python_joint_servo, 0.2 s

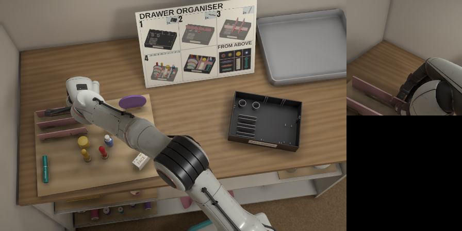R joints -26 45 80 -45 25 69, 784 331 51, 6 23 -97, 98 -22 1, 0, tips 22 57 176, 31 79 177, 6 78 175, -14 57 94, -31 56 85. Torso joints 490. Base. Camera 55 246 1391, 38 -15 -91, -39 -92 -1
arm.servo_j([-0.454, 0.786, 1.396, -0.787, 0.436, 1.208])
arm.gripper.move(0.000)
arm.move_thumb(0.022, 0.057, 0.176)
arm.move_index(0.031, 0.079, 0.177)
arm.move_middle(0.006, 0.078, 0.175)
arm.move_ring(-0.014, 0.057, 0.094)
arm.move_little(-0.031, 0.056, 0.085)
torso.move(0.490)
base.move(0.000, 0.000, 0.000)

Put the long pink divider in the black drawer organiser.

arm.move_thumb(0.022, 0.064, 0.174)
arm.move_index(0.029, 0.076, 0.176)
arm.move_middle(0.007, 0.075, 0.174)
arm.move_little(-0.030, 0.056, 0.084)
